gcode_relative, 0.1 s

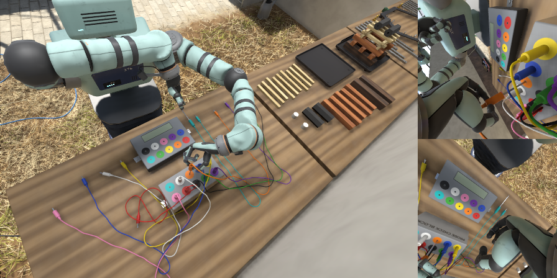R 434 138 1037, 92 4 -40, -40 29 -87, 11, tips 14 23 90, 14 56 92, 5 36 62. L 619 73 1002, 40 -76 -52, 90 43 7, 3, tips 16 -27 90, 15 -49 91, 6 -38 52. Base. Camera 786 -38 1584, -35 33 -88, 47 87 14

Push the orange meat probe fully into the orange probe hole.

T1 G91 G1 X0.0 Y0.0 Z0.0 A0.0 B0.0 C0.0 S10.5
T2 G91 G1 X0.2 Y-0.7 Z-2.7 A0.0 B0.0 C0.0 S0.0
T2 M100 (thumb) -0.5 -3.0 -2.2
T2 M100 (index) 0.9 1.9 -0.9
